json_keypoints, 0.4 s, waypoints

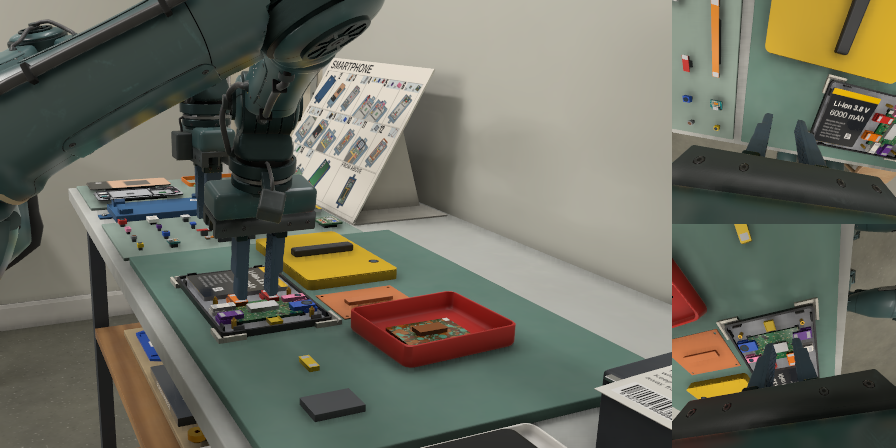R 386 5 57, 0 19 -98, -100 0 0, 24. L 399 241 84, 0 0 -100, 0 -100 0, 32. Base. Camera 118 -780 341, 41 88 -25, 91 -42 2
{"right": {"points": [385.2, -17.2, 174.4, 407.9, 5.4, 56.6, 363.4, 5.5, 56.5]}, "left": {"points": [399.1, 240.9, 204.3, 399.0, 214.5, 84.4, 398.9, 266.5, 84.2]}, "base": [0.0, 0.0, 0.000]}

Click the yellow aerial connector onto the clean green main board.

{"right": {"points": [396.6, -103.0, 172.3, 416.1, -101.7, 52.3, 376.7, -101.6, 52.4]}, "left": {"points": [399.3, 241.1, 204.0, 399.0, 214.6, 84.1, 398.9, 266.6, 83.9]}, "base": [0.2, 0.1, 0.000]}
